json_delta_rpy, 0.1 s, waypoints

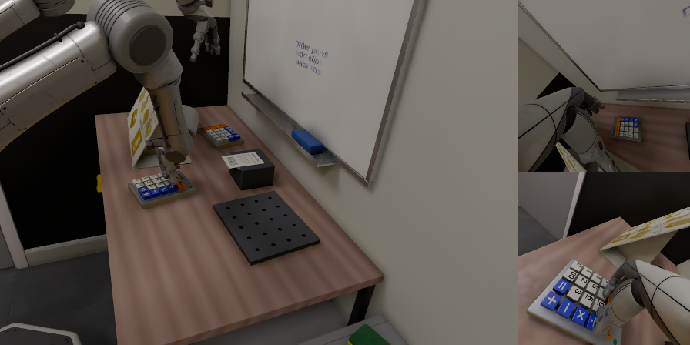R 592 28 794, -2 -10 -99, 13 99 -11, 9, tips 16 31 122, 19 65 120, 7 47 80, -10 43 71. L 797 162 1114, 0 0 -100, -87 -49 0, 104, tips 9 10 133, 25 -112 135, 6 -113 135, -11 -113 131. Base. Camera 214 -817 1379, 56 65 -51, 79 -61 8

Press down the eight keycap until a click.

{"right": {"position": {"x": -0.5, "y": -1.9, "z": -15.5}, "rotation": {"roll": 0.0, "pitch": 0.2, "yaw": -0.1}, "grip": 0.20, "thumb": {"thumb_x": 0.0, "thumb_y": -1.1, "thumb_z": 1.9}, "index": {"index_x": -4.0, "index_y": 21.4, "index_z": 8.9}, "middle": {"middle_x": -0.3, "middle_y": 0.2, "middle_z": -0.4}, "ring": {"ring_x": 0.0, "ring_y": 0.0, "ring_z": -0.2}}, "left": {"position": {"x": 1.9, "y": 1.2, "z": -1.1}, "rotation": {"roll": 0.0, "pitch": 0.1, "yaw": 0.0}}, "base": {"forward": 0.1, "left": -0.2, "turn_left": 0.0}}
